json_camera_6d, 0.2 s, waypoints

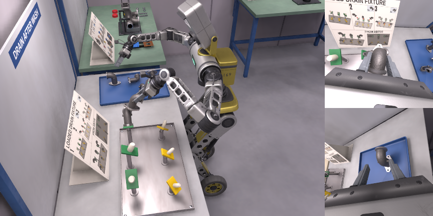R -311 -296 1976, -52 86 -1, -32 -18 93, 55. L -124 -53 1438, -71 50 50, 12 -62 78, 40. Base. Camera 1176, -3 -76 -64
{"right": {"position": [-0.311, -0.296, 1.976], "rotation": [-0.793, -0.483, -0.372, -0.324, -0.182, 0.928], "gripper": 0.055}, "left": {"position": [-0.124, -0.053, 1.438], "rotation": [-0.698, -0.611, -0.374, 0.122, -0.615, 0.779], "gripper": 0.040}, "base": [0.000, 0.000, 0.000]}

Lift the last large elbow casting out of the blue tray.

{"right": {"position": [-0.319, -0.286, 1.982], "rotation": [-0.826, -0.485, -0.286, -0.231, -0.171, 0.958], "gripper": 0.055}, "left": {"position": [-0.100, 0.007, 1.359], "rotation": [-0.655, -0.592, -0.470, 0.002, -0.623, 0.783], "gripper": 0.029}, "base": [0.000, 0.000, 0.000]}
